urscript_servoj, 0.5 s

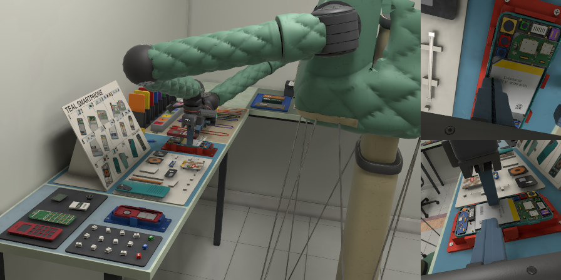R joints 40 66 -78 110 146 -38 75, 561 -211 65, -1 94 -34, 100 1 -1, 0. L joints 78 16 -111 108 69 -70 98, 566 -116 45, 1 -1 -100, 0 -100 1, 2. Torso joints 831. Base. Camera 92 1714 723, 20 -92 -33, -97 -23 7
servoj([0.6917, 1.1435, -1.3640, 1.9139, 2.5449, -0.6708, 1.3152]) # right
rq_move(255) # right
servoj([1.3539, 0.2783, -1.9416, 1.8845, 1.2065, -1.2301, 1.7133]) # left
rq_move(251) # left
set_torso([0.831])
set_base([0.000, 0.000, 0.0000])

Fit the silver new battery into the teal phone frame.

servoj([1.3553, 0.2743, -1.9434, 1.8811, 1.2118, -1.2369, 1.7111]) # left
rq_move(216) # left
set_base([0.000, 0.000, 0.0005])
